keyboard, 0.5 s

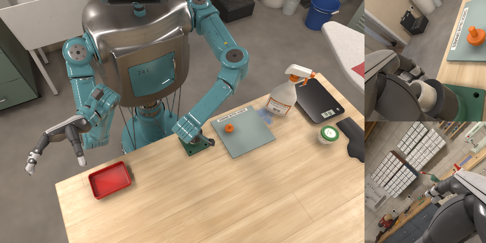R -288 574 232, 15 -2 -99, -99 -4 -15, 96, tips 15 -12 123, 21 106 124, 4 106 125. L 57 880 492, -1 100 0, -23 0 -97, 68, tips 15 -5 124, 21 -88 125, 4 -88 125. Base. Camera 963, 1 85 52, 100 -1 0

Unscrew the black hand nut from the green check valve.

L> s1 e11
